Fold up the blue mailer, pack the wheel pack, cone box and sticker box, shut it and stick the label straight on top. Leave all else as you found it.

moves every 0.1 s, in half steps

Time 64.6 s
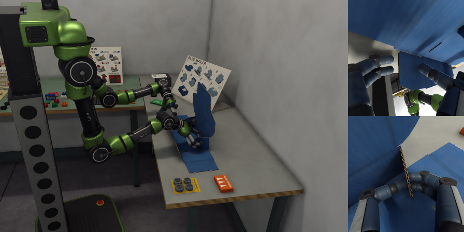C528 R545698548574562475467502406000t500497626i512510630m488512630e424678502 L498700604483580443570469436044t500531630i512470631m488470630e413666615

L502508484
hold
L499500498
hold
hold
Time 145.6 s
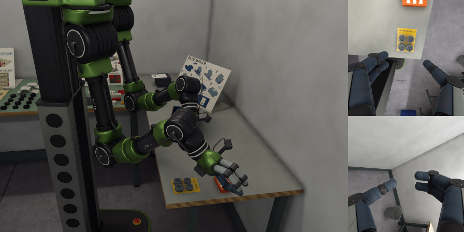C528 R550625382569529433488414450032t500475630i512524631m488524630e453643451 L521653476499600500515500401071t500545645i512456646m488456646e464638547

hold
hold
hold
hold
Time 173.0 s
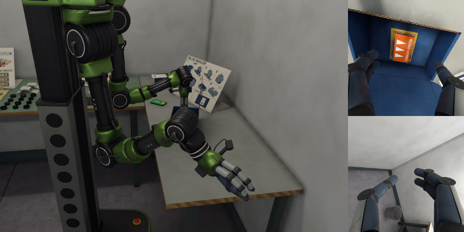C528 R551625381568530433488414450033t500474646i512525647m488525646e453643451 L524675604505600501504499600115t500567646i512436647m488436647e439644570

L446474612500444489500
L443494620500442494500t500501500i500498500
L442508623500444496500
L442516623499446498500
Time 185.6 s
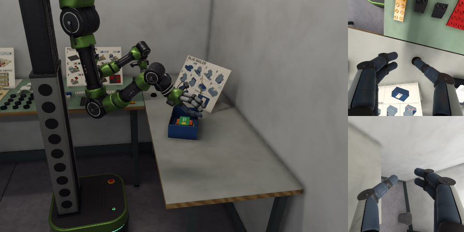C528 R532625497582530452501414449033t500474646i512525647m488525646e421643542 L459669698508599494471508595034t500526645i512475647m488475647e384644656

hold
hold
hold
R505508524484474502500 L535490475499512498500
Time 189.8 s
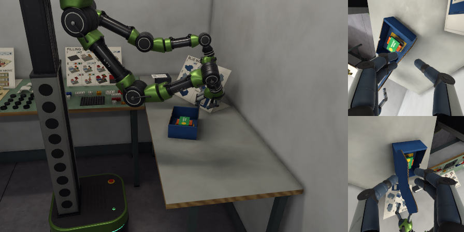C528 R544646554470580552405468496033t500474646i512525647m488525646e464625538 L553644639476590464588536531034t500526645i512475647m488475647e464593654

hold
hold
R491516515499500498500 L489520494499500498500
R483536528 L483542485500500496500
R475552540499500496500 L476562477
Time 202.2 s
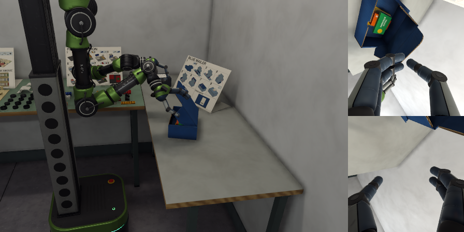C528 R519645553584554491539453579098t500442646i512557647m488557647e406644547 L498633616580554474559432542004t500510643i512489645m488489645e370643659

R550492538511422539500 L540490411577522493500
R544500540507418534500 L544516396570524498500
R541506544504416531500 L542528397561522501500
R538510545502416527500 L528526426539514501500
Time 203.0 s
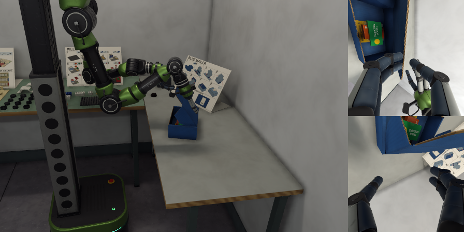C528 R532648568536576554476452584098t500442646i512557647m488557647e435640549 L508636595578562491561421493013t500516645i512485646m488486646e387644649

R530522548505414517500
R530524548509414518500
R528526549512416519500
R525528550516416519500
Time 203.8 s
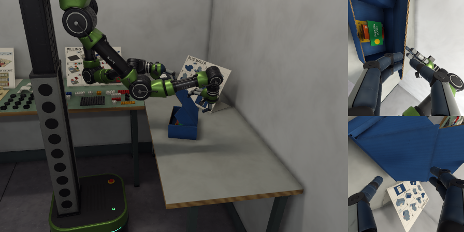C528 R539657586455564562432430523098t500442646i512557647m488557647e470620551 L508636596578562491561421493013t500516645i512485646m488486646e387644649

R500510522510474515500
hold
hold
R496498500
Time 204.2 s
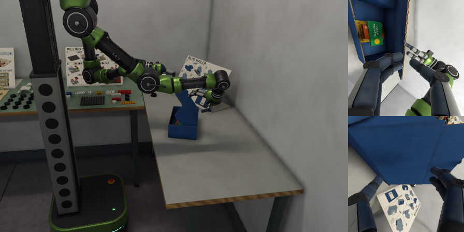C528 R540659589439555557437423507098t500442646i512557647m488557647e476614552 L508636596578562491561421493013t500516645i512485646m488486646e387644649

hold
L503506501
R496500501 L509516501
R494500502 L513524499
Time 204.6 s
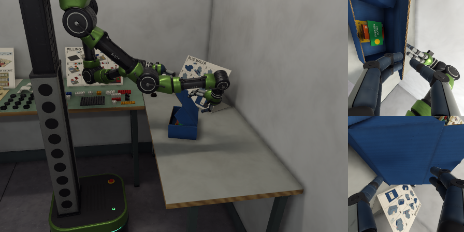C528 R540659589439555557437423507098t500442646i512557647m488557647e476614552 L508637596578562491561421493013t500516645i512485646m488486646e387644649

R492502501 L514528498
L514530498
R494502500 L515530500
L497538503499500496500
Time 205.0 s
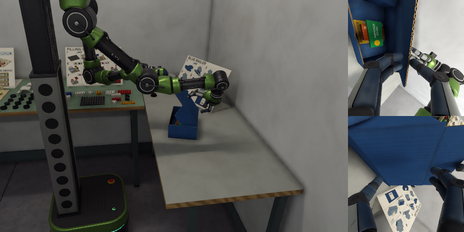C528 R539659589439555557437423507098t500442646i512557647m488557647e475615552 L511641595578562491561421493013t500516645i512485646m488486646e388644649

R494500502 L471548507497500488500
R494498502500502500500 L444560510497500482500
R493498503 L433564510497500477500
R493514503 L432568508499502481500
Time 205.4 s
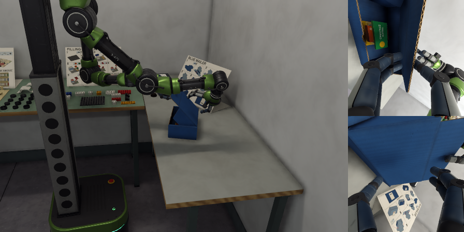C528 R539660589440555558437423508098t500442646i512557647m488557647e475616552 L505651596583555491554416494014t500517645i512485647m488486646e380644654

R494540500 L440570507499502487500t500499500
R494564500 L447574506
R494574500 L451576507t500498500
R494562500 L457576505
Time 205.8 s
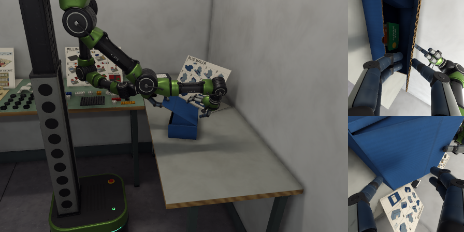C528 R538669589439555558437423508098t500442646i512557647m488557647e474616552 L496663597586550490550413494015t500518646i512485647m488486646e373644660

R494542500 L465578503
R494524500 L471578503t500497499
R492516501 L475578503
R492510501 L480578504
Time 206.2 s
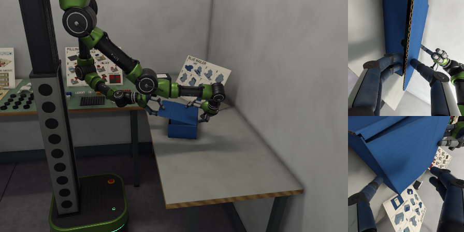C528 R537675589440555558437423508098t500442646i512557647m488557647e474616552 L490677598586550490550413494014t500517646i512485647m488486646e372643662

R493504503 L486578503
R494500502 L494568502
R494500502 L502554499t500497499
R494498500 L506536500
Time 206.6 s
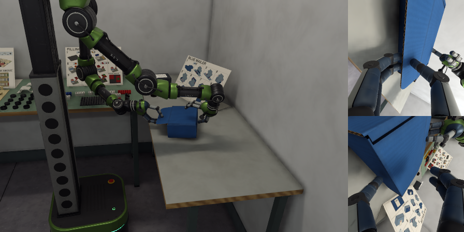C528 R536676589440555558437423508098t500442646i512557647m488557647e474617552 L489689598586550490549413494014t500517646i512485647m488486646e374644660

L508528499
L511522500
L513520499t500494499
R498500501 L513516499
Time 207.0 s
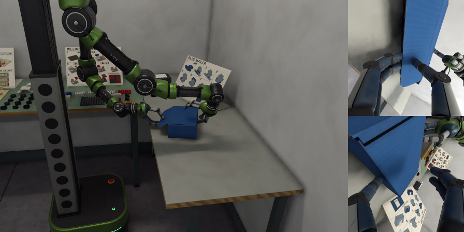C528 R536676589440555558437423508098t500442646i512557647m488557647e473617552 L490692598587549490549413494019t500521646i512485647m488485647e376644658

R496500501 L510512498t500493498i500503499m500502499
R492498501t500501500 L508506499t500490496i500506498m500505498
R492498501 L508504499t500489496i500507498m500507498
R492498501 L511492500t500487496i500508498m500507498
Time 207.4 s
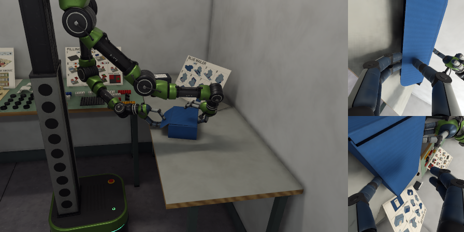C528 R535676590440556558437423508100t500440645i512557647m488557647e472618552 L492693598587549490548413494020t500522646i512484647m488484647e377644657

Rt500504501 L513478499t500484494i500511496m500510496
L514464498t500484494i500511495m500511496
Rt500507501 L513456499t500488496i500511496m500511496
Rt500509501 L514446498t500493498i500509497m500509497
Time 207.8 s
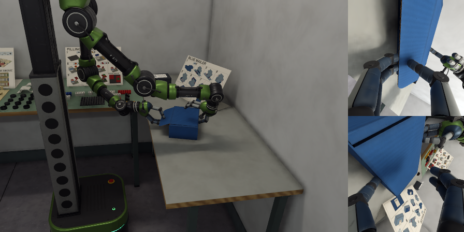C528 R536675589441556558436424508103t500437645i512557647m488557647e472618552 L493688598586550490549413494005t500509641i512487646m488487646e376644658

R492502501 L521432498t500498500
R494502500t500510502 L531424496t500502502i500504499m500504499
Rt500510502 L539428495t500505503i500502499m500502499
Rt500510502 L536450494t500502501i500500499m500500499
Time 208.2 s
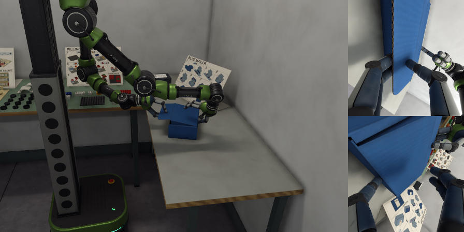C528 R536676589440556558436423508098t500441645i512557647m488557647e472618552 L497677597586550490550414494002t500509642i512489645m488489645e376644658

R496498501 L526476496499500498500t500498498i500499500m500499500
L514500497t500498498i500497501m500497501
Rt500503500 L509510501499500496500t500498499i500499501m500499501
Rt500501500 L507514501t500501500i500498500m500498500
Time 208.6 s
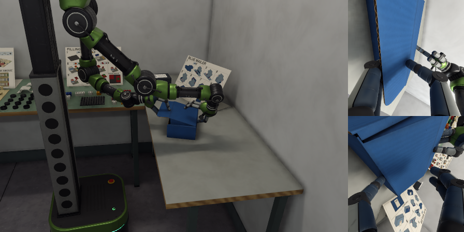C528 R536676589440555558437423508093t500446646i512557647m488557647e473618552 L501675596586549489549413494003t500508640i512488646m488488645e378644656

L507518501500500496500t500504500i500496500m500496500
R498498501t500501500 L508518499t500516503i500486500m500487500
Rt500501500 L508520499t500517505i500488501m500488501
Rt500499500 L508518499499500496500t500521505i500489501m500489501
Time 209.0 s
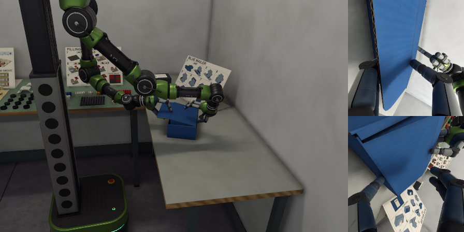C528 R536676589440555558437423508094t500445646i512557647m488557647e473618552 L503678596587548490548412494025t500520643i512478646m488478646e380644654

R498498501 L504516500i500491501m500491501
Rt500498500 L504514500499500496500t500508500i500494500
R498498501t500498500 L504514500t500501500m500495500
Rt500498500 Li500499500m500498500
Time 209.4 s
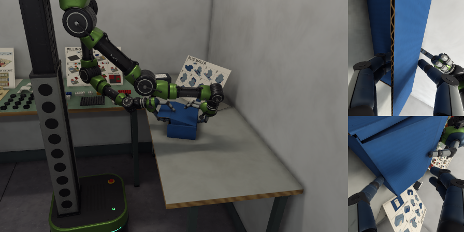C528 R536676589440555558437423508096t500444646i512557647m488557647e473617552 L504681596588546489546411495046t500533645i512470647m488470647e381644653

L502506499499500498500t500498500
Li500501500
L500502500t500495499i500503500m500503500
Lt500493498i500505499m500505499
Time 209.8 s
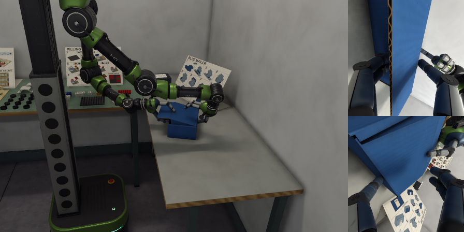C528 R536676589440555558437423508097t500442646i512557647m488557647e473617552 L504682596588546489545411495046t500533646i512470646m488469646e382644653

R498498501
Rt500499499 Lt500496500
Lt500498500i500502500m500502500
Lt500500501
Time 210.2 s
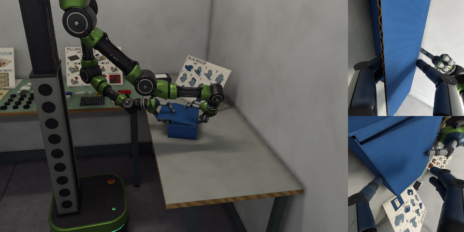C528 R536676589440555558437423508098t500441645i512557647m488557647e473617552 L504682596588546489545411495040t500529645i512473646m488472646e382644653

R498498501503502503500 L494492502
R500498500507508506500 L491484504501502497500
R502496499510514509500t500501501 L491470504501500497500t500493498i500506499m500506499
R501498497511518511500 L494454502503498497500t500484495i500512497m500512497
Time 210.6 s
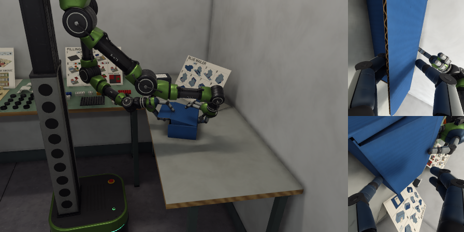C528 R536675589441551563440420508098t500442645i512557647m488557647e474617551 L504679597589545489545411494033t500526645i512476646m488475646e381644654

R499496498511518511500 L498440501502494495500t500476491i500518495m500518495
R499498498507512508500 L498454501502494495500t500480492i500516495m500517495
R498498501 L498474501t500486495i500513497m500513497
Lt500494499i500508499m500508499
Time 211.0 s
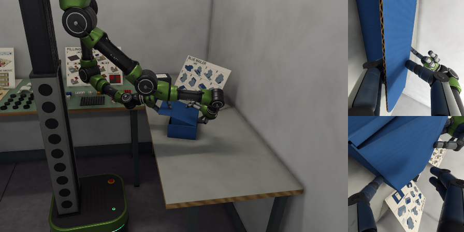C528 R537675589443545569444417508098t500442646i512557647m488557647e474616549 L504672597590543492543410494000t500506638i512491642m488491642e380644654

Lt500498502i500505500m500503501
Lt500501502i500502500m500501501
L498498501t500503503i500500501m500499502
R498498501503504503500 L496484501501498497500t500505504i500498502m500497502
R500496500507508506500 L496464501502494495500i500498502
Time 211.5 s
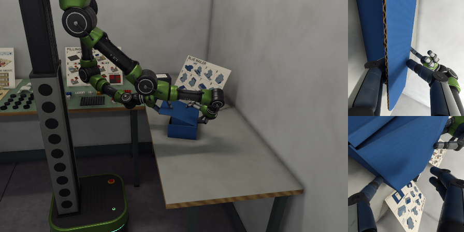C528 R537675589443545569444417508098t500442646i512557647m488557647e474616549 L503672597590543492542410494003t500510642i512490644m488490645e380644654

R499496498510512509500t500500499 L496440501503490492500t500507502i500495501m500495501
R499496498510514509500 L496424500505488491500t500509502i500492501m500492501
R499496498511518511500 L494424500504488490500i500493501m500493501
R500496500510514509500 L494446500503490492500t500504501
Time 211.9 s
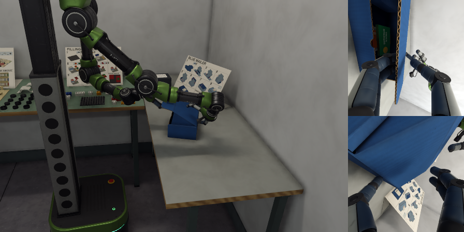C528 R538675589447538576450414508098t500441645i512557647m488557647e475616547 L503660597592539499539408494019t500519645i512483646m488483646e380644654

L494472500
hold
Rt500501501
hold
R496498501500502500500 L496494501
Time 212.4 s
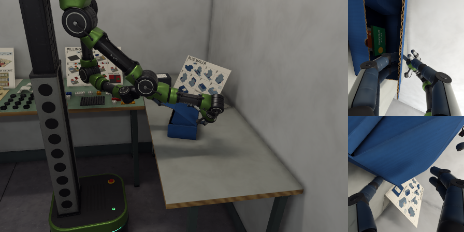C528 R538675589449534579452412507098t500442645i512557647m488557647e475616547 L503657597593537502537407495022t500520645i512481647m488481646e380644654

R496498501501504504500 L494488502501498497500
R498496501505508507500 L490484502501496497500
R500496500508512510500 L486484503501496497500
R500496500509512507500 L486488503501496497500
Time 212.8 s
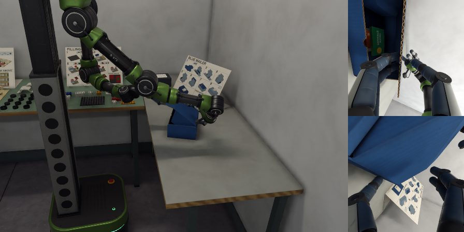C528 R538674589451531581455411507098t500442646i512557647m488557647e475616546 L502655597593536504536407495022t500520645i512481647m488481646e380644654

R499498498506508504500
hold
R496498501
hold
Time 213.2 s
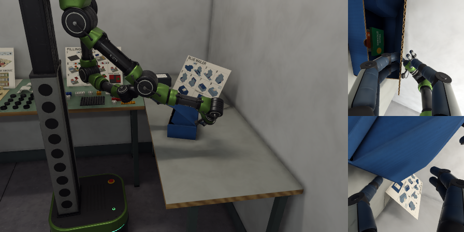C528 R538674589453528584457410506097t500442646i512557647m488557647e475616545 L501654597593535505535407495022t500520645i512481647m488481646e379644655

hold
hold
R496498500 L490508502
R494498500500502500500 L482514503t500496500i500504500m500504500
L482514503i500505500
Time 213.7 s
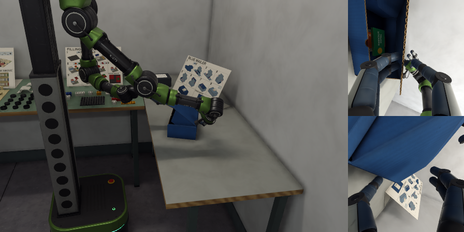C528 R538674589453528584457410506097t500442646i512557647m488557647e474616545 L500656597593535505535407495021t500519645i512482647m488481646e379644655

Lt500495500i500505500m500504500
Lt500495500i500505500m500504500
Lt500495500i500505500m500504500
Lt500495500i500505500m500504500
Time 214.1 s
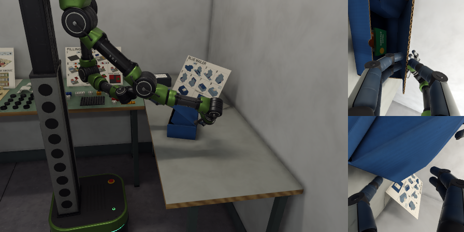C528 R538674589454528584457410506097t500442646i512557647m488557647e473617545 L499657598594535505535407495009t500513645i512488647m488486646e378644656

Rt500500499 Lt500495500i500505500m500505500
Lt500495500i500505500
Lt500501500i500505500m500505500
Lt500501500i500501500m500505500
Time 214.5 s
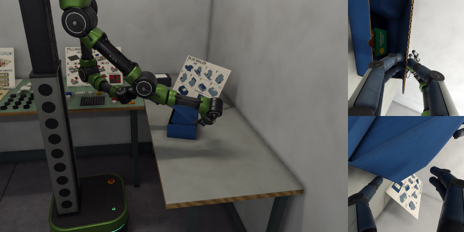C528 R538674589454528584457410506098t500442645i512557647m488557647e473617545 L499656598593535505535407495001t500509646i512492647m488491647e378644656

Rt500500501 Lm500505500
Lt500493498i500505498m500502499
Lt500484492i500512494m500508495
Lt500476487i500518491m500514492
Lt500477486i500519490m500517491
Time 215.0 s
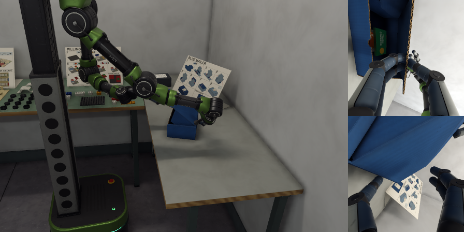C528 R538674589454528584457410506098t500442646i512557647m488557647e474617545 L499657598593535505535407495000t500508645i512494646m488493646e378644656

Lt500478487
Lt500478488
L498504501498500490500
R496496500 L500508500496500480500
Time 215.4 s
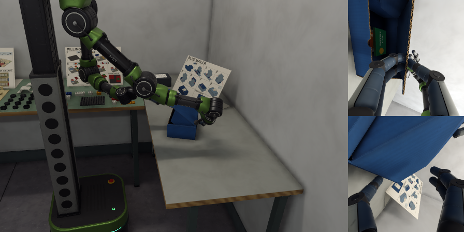C528 R538674589454528584457410506098t500442646i512557647m488557647e473617545 L499657598594534505535406495000t500508644i512494646m488493646e378644656

R494498500 L502512499495500472500
L504510499494502470500
R494498502 L506512500497502471500
Rt500501500 L510512498496500474500
